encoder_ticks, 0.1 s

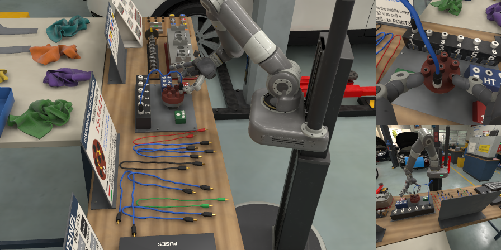R joints 5 43 -54 136 68 103 -100, 476 -189 114, 73 37 -57, 45 -89 -1, 49, tips 0 -38 159, 30 119 162, 0 35 161, -30 123 159. Torso joints 812. Base. Camera 198 1501 1171, 11 -79 -60, -99 -17 3
2103,2538,1438,3597,2821,3221,914,49,0,-38,159,30,119,162,0,35,161,-30,123,159,812,0,0,2048

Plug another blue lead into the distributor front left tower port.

2103,2535,1435,3597,2818,3220,916,50,0,-38,160,30,125,157,0,35,162,-30,124,158,812,0,0,2048
